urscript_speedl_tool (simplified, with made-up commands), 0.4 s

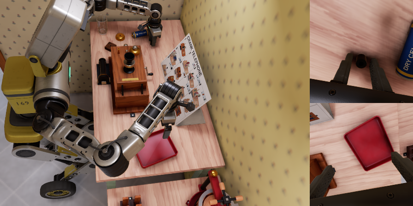R 125 922 531, 0 100 0, 16 0 -99, 110. L 94 1082 1150, 0 100 0, -34 0 94, 33. Base. Camera 1844, 8 83 56, 99 -10 0

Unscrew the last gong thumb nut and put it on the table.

right: speedl(in_tool([0.000, 0.000, 0.000, 0.00, 0.00, 0.00]), a=5)
right: rq_move(0)
left: speedl(in_tool([0.020, -0.019, -0.206, 0.00, 0.00, 0.56]), a=5)
left: rq_move(159)
set_base([0.000, 0.000, 0.000])
